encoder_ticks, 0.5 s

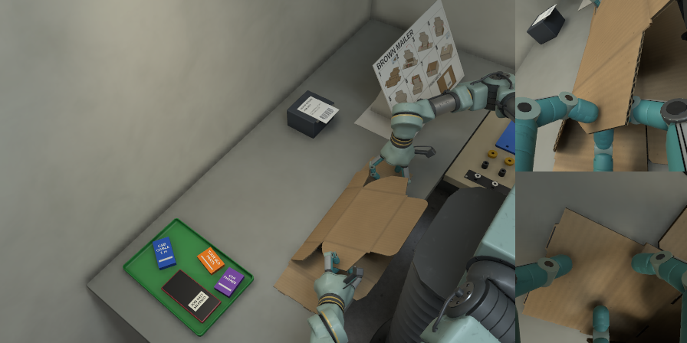R joints 59 51 -71 119 -142 108 118, 411 -228 17, 0 9 -100, -1 100 9, 65, tips 0 -39 143, 36 20 144, -36 20 143. L joints 28 70 -63 132 -111 15 -117, 370 135 75, 39 -83 -39, -91 -41 -6, 3, tips 0 9 128, 11 -5 130, -6 -1 127. Torso joints 341. Base. Camera 80 690 1208, 44 -46 -77, -78 -62 -8
2717,2634,1244,3397,431,3282,3386,65,0,-39,143,36,20,144,-36,20,143,2362,2847,1335,3547,786,2217,712,3,0,9,128,11,-5,130,-6,-1,127,341,0,0,2048

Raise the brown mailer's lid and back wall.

2688,2637,1256,3381,447,3243,3373,72,0,-49,146,36,21,144,-36,21,143,2479,2835,1345,3525,927,2367,777,1,0,2,122,-8,4,115,4,2,117,342,0,0,2048
